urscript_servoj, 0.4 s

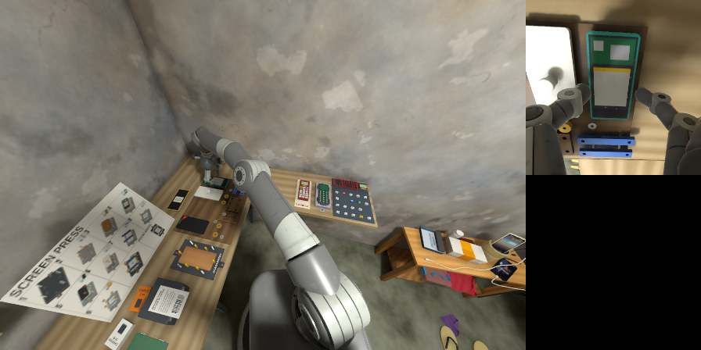R joints -23 77 31 32 -58 90 29, 720 404 62, 1 0 -100, 96 -28 1, 59, tips 0 -42 176, 30 124 157, 0 40 178, -30 125 157. Torso joints 764. Base. Camera 19 153 831, 67 -3 -74, -5 -100 0
servoj([-0.4058, 1.3454, 0.5493, 0.5540, -1.0206, 1.5685, 0.5125])
rq_move(156)
set_thumb([0.000, -0.042, 0.176])
set_index([0.030, 0.124, 0.157])
set_middle([0.000, 0.040, 0.178])
set_ring([-0.030, 0.125, 0.157])
set_torso([0.764])
set_base([0.000, 0.000, 0.0000])

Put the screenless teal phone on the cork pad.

servoj([-0.4040, 1.3669, 0.5480, 0.5600, -1.0126, 1.5328, 0.5293])
rq_move(190)
set_thumb([0.000, -0.030, 0.176])
set_index([0.030, 0.125, 0.157])
set_middle([0.000, 0.028, 0.178])
set_base([0.000, 0.000, -0.0003])
